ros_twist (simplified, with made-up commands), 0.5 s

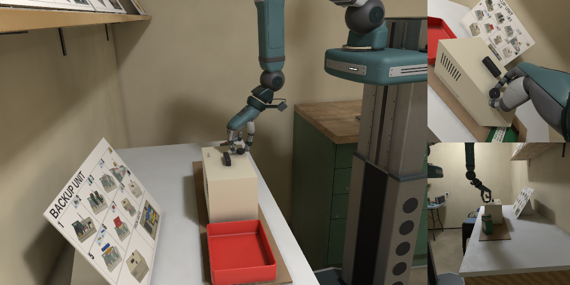R 483 31 185, 0 -3 -100, 100 8 0, 15, tips 13 26 124, 17 68 126, 7 44 69. Camera 785 1007 587, -20 -92 -35, -97 23 -5

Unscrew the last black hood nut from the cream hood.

twist: {linear: {x: 0.000, y: 0.000, z: 0.000}, angular: {x: 0.00, y: 0.00, z: 0.00}}
gripper: {position: 0.000}
thumb: {thumb_x: -0.005, thumb_y: 0.033, thumb_z: -0.009}
index: {index_x: 0.004, index_y: -0.033, index_z: -0.008}
middle: {middle_x: 0.000, middle_y: 0.000, middle_z: 0.000}
